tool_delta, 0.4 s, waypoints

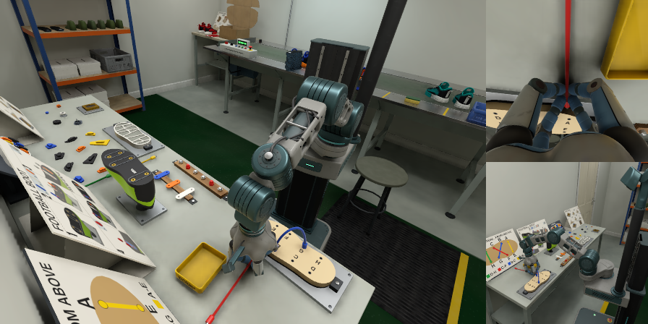R 71 586 412, 12 97 19, -23 -16 96, 12, tips 0 -16 157, 16 0 157, 0 15 156, -15 0 155. Base. Camera 609, 4 57 82, 100 -7 0

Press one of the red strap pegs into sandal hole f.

R500500500501501500513t500494501i504500501m500508502r492500503 B500500500
